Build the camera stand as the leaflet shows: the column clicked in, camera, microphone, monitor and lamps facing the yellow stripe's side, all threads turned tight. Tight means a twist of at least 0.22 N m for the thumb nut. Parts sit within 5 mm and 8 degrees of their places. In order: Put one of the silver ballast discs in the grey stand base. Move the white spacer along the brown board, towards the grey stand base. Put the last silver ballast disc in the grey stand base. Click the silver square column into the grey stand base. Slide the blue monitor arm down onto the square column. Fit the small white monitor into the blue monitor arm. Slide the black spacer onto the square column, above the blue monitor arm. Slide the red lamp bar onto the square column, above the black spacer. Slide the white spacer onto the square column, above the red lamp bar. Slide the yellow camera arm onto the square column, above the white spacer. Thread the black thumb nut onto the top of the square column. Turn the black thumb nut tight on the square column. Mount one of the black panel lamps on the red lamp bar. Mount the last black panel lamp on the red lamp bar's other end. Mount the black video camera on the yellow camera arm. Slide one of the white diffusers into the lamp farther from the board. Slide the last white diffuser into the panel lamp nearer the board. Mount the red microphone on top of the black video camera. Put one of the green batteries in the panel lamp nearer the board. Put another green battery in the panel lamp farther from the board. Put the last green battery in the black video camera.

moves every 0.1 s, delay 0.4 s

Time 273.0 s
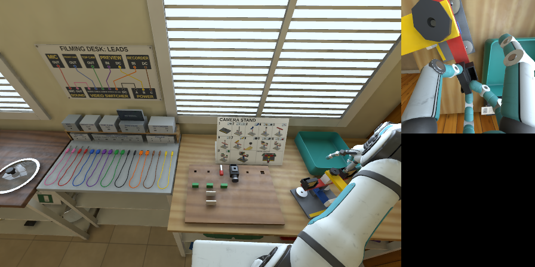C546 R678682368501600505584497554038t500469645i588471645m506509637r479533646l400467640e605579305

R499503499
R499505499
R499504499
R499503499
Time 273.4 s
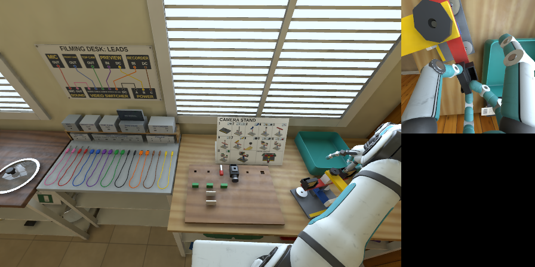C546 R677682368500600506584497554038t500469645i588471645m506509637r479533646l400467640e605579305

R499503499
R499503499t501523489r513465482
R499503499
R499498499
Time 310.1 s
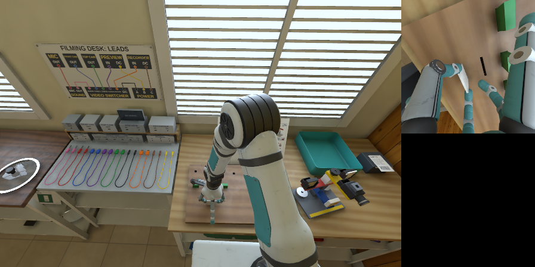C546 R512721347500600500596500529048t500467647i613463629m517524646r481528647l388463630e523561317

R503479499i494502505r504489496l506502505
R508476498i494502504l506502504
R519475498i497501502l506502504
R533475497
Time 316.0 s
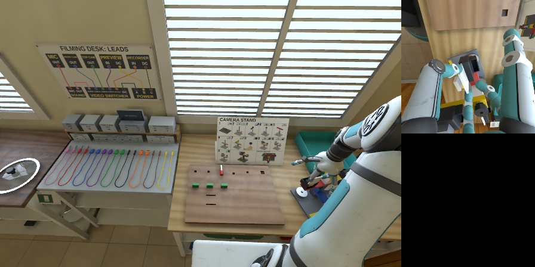C546 R628677353500600502585499552043t500469646i596469642m514519643r481528646l411471645e578548293

R500504499
R500504499
R499505499
R499504499
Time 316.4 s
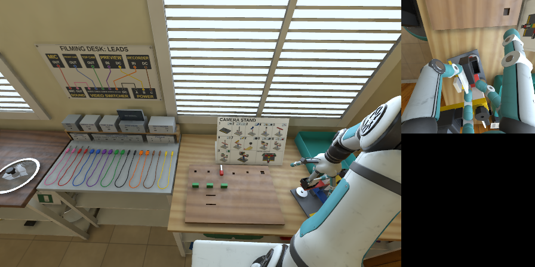C546 R628679353500600501585499552043t500468646i596469642m514519643r480527646l411471645e578549294

R499502499
R500501499
hold
Rr506488495
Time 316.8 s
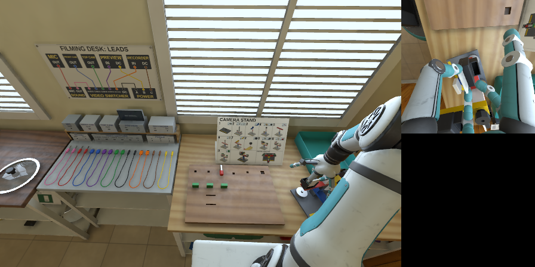C546 R628682353500600501585499552043t500468646i596469642m514519643r480527646l411471645e579550295

hold
hold
Rt500504499r503494498
R499498499t500499500r500499500
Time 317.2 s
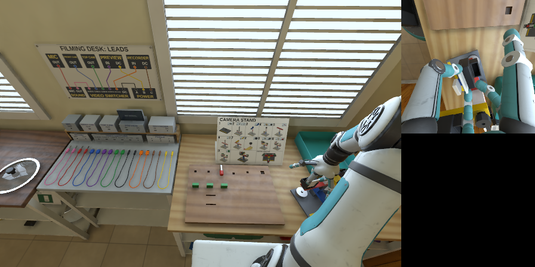C546 R628683353500600501585499552043t500468646i596469642m514519643r480527646l411471645e580550296

Rm500501500r499500500
Rm501501500r499501500
R500498498t500500499m501502500
Rt500499499m502502500
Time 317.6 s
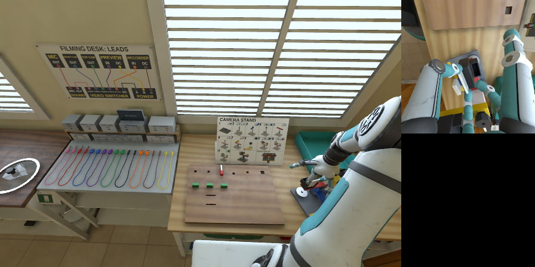C546 R628683353500600501585499552043t500468646i596469642m514519643r481527646l411471645e580550296

R500494499t500496500m503504501r497503500
R499490499m502503500
R499492499i504499497m503505501r498502500l495498497
Ri509497494m505506502l486495492
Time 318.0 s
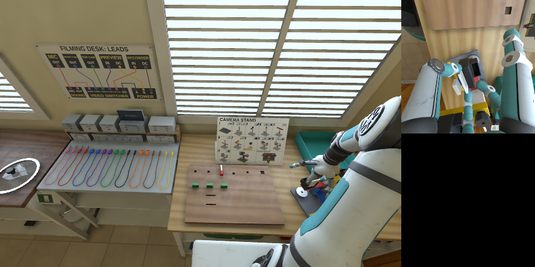C546 R628682353500600501585499552047t500466646i596469642m514520643r479529647l411471645e579550295

Rt500499501i510497493m505507503l484495491
Rt500499501i510497492l488496492
R499498499t500500501i509497492m501501502r502498500l488496490
R494494501500499500500t500501500m501501501r501499500
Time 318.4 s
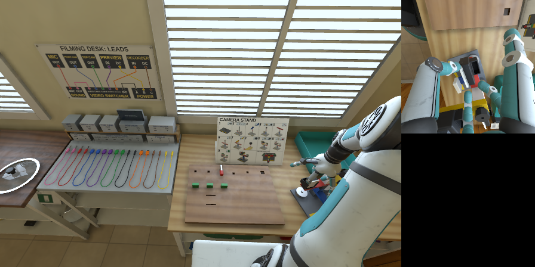C546 R628680353500600501585499552054t500463646i598469641m517524643r477531647l408470643e578549294

R487490503500497500500t500505498i505498495m498497499r503496498l495498496
R474495508500492500500t500502500i504498496m499499500r501499500l497499498
R461504513500489500500t500503499m498498499r502498499l499500500
R450511517500486500500t500506498i501499499m496495498r504495498l504501504
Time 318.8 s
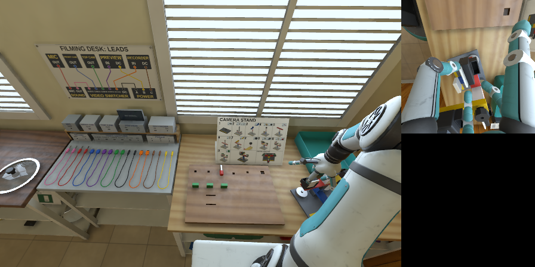C546 R628679353500600501585499552059t500462647i607466635m521530646r477531647l394466635e578549294

R444515519500484500500t500500501i504499496m500500501r500500501l501500500
R442517519500483500500t500501500i503499497m499499500r501499500
R442517519500483500500t500496501i504499496m502503501r498502501l498499498
R442517519500483501500t500498501l496499496
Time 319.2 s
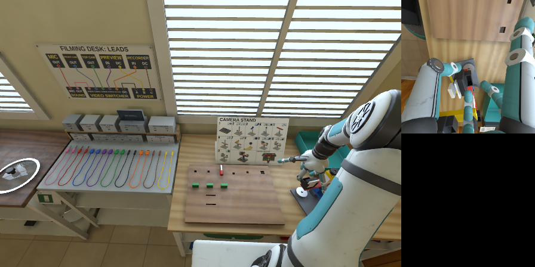C546 R617678357500600501579499561054t500465646i609464633m520528646r479529646l387463629e573547295

R442517520500482501500t500498501l496499496
R443516520501482501500i503499497
R443517519501483501500l496499497
R443517519500483501500
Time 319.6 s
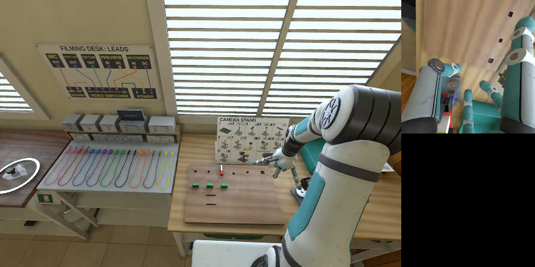C546 R589687367501600500559499581051t500466646i610464632m519527646r480527646l390464632e565548302

R443517520500483500500i504499496l497499497
R443518520500484500500l499500499
R444520519500485501500
R451523516501487501500i503499498
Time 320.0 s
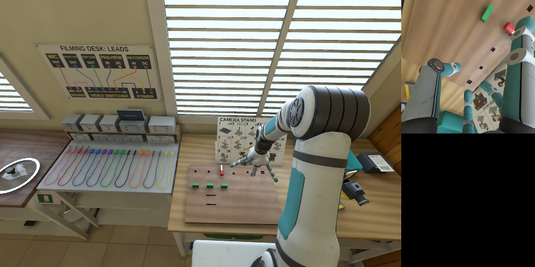C546 R563695376500600500535500594054t500465647i610464632m520528646r479528646l389464631e555553310

R461526513501489501500
R477524508500493501500
R490520504500497501500
R497511501501499501500
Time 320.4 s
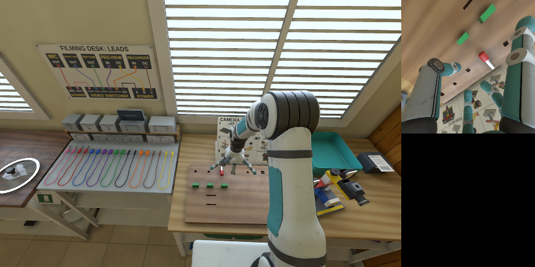C546 R538704385501600500511500599054t500465647i611464631m520528646r479528646l387463629e543560320

hold
hold
hold
hold
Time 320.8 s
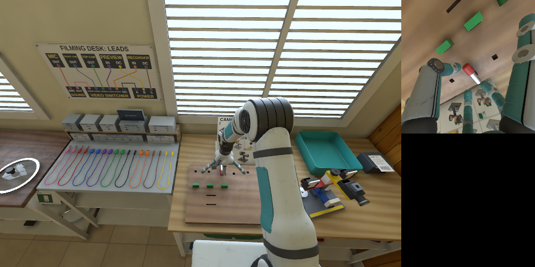C546 R529714388500600499502501600054t500465647i612463629m520528646r479528646l387464629e537569326

hold
R502499499
R503499499
hold
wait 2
